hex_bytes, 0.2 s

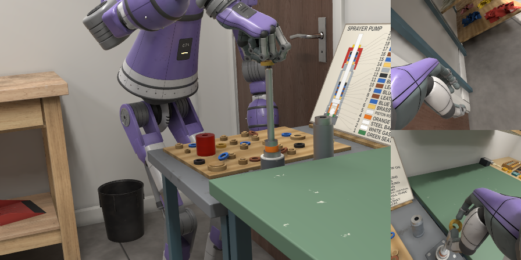R 138 109 1020, 23 94 26, 76 -1 -65, 12, tips 18 28 107, 18 64 108, 7 45 63, -10 42 56. L 271 687 1701, 0 100 0, -61 0 79, 34, tips 15 -22 124, 21 -72 125, 4 -71 126, -12 -72 122. Base. Camera 1121, -2 22 97, 100 7 0

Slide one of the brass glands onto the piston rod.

80680384F800800800FFF800800800800800800800800800800800800800800800800800800A43800800800800800800800800800800800800800800800
